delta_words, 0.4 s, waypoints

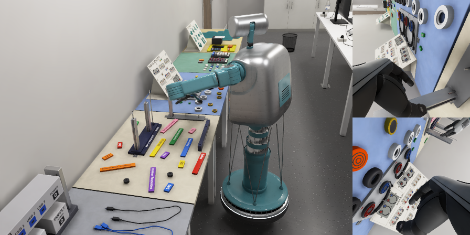R 260 873 2385, -65 32 69, -72 1 -69, 27, tips 15 17 124, 15 76 125, 7 44 74. L -44 882 1903, -76 65 8, -11 0 -99, 30, tips 15 -16 125, 16 -77 125, 6 -43 75. Base. Camera 1005, -3 47 88, 100 6 0

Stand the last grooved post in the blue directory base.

R right 0 close 1t500501500i501501500m500500500 L left 47 down 10 away 4 ccw 1 tipleft 1 close 1t500500500i500500500m500500500 B500500500
